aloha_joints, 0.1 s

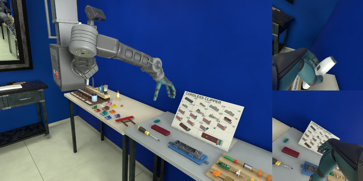R joints 38 126 -49 124 106 -34 8, 392 -509 1217, 0 0 -100, 100 0 0, 96, tips 15 -12 123, 21 106 124, 4 106 125, -13 107 122. L joints 22 28 72 63 15 -43 49, 396 896 1022, 86 14 -50, 28 -93 22, 27, tips 15 -26 124, 24 -68 125, 6 -68 125, -10 -43 56. Torso joints 496. Base. Camera -246 -1175 1534, 53 79 -30, 83 -55 3
[0.391, 0.493, 1.248, 1.099, 0.256, -0.758, 0.848, 0.28, 0.015, -0.026, 0.124, 0.024, -0.068, 0.125, 0.006, -0.068, 0.125, -0.010, -0.043, 0.056, 0.658, 2.200, -0.857, 2.162, 1.849, -0.593, 0.143, 1.00, 0.015, -0.012, 0.123, 0.021, 0.106, 0.124, 0.004, 0.106, 0.125, -0.013, 0.107, 0.122, 0.496, 0.000, 0.000, 0.000]

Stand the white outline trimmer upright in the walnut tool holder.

[0.389, 0.493, 1.247, 1.087, 0.250, -0.747, 0.848, 0.12, 0.018, -0.045, 0.118, 0.022, -0.058, 0.123, 0.005, -0.059, 0.122, -0.010, -0.043, 0.055, 0.657, 2.200, -0.857, 2.162, 1.849, -0.593, 0.144, 1.00, 0.015, -0.012, 0.123, 0.021, 0.106, 0.124, 0.004, 0.106, 0.125, -0.013, 0.107, 0.122, 0.496, 0.000, 0.000, 0.000]
